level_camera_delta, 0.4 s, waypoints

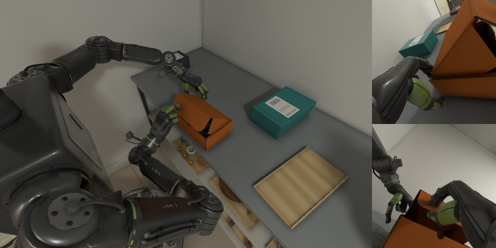R -73 486 486, 64 25 72, 20 -97 16, 12, tips 14 36 125, 23 59 124, 6 65 123, -10 42 58, -21 40 53. L 13 550 631, 18 95 -26, -89 27 37, 57, tips 15 -11 124, 23 -82 126, 6 -83 126, -10 -40 66, -22 -39 60. Base. Camera 1428, -5 75 65, 100 7 0

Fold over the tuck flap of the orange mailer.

R513504510500501501513t501491499i501507501m501500502r500498507l501499506 L497501495501502500497t500500500i506506499m500501500r500500500l500500499 B500500500
